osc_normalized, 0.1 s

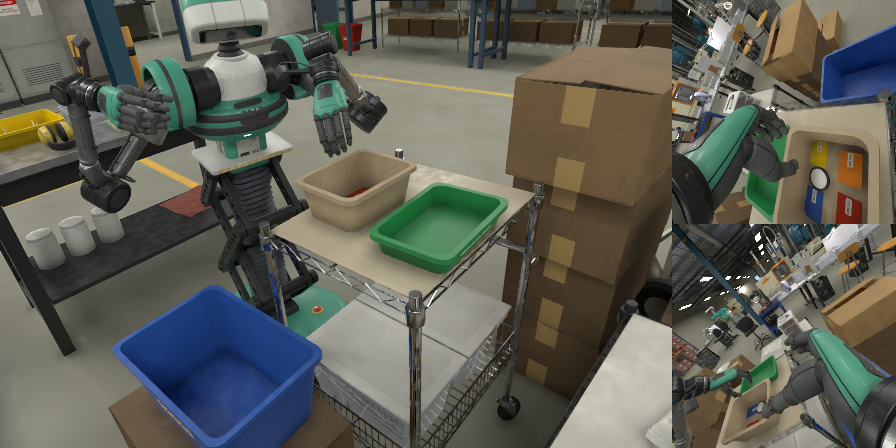R 375 -296 1258, 35 90 -28, 94 -35 3, 96, tips 15 -12 123, 21 106 124, 4 106 125, -13 107 122, -28 104 102. L 516 9 1119, 11 15 -98, -77 64 1, 44, tips 15 -17 124, 21 -76 125, 4 -76 125, -12 -77 122, -27 -79 109. Camera 1346 -523 1493, -73 46 -51, 57 82 -9

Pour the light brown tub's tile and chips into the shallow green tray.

[0.000, 0.000, 0.000, 0.000, 0.000, 0.000, -1.00, 0.000, 0.000, 0.000, 0.000, 0.000, 0.000, 0.000, 0.000, 0.000, 0.000, 0.000, 0.000, 0.000, 0.000, 0.000, -0.003, -0.054, -0.051, 0.052, 0.123, -0.204, 0.08, 0.000, 0.000, 0.000, 0.000, 0.000, 0.000, 0.000, 0.000, 0.000, 0.000, 0.000, 0.000, 0.000, 0.000, 0.000]
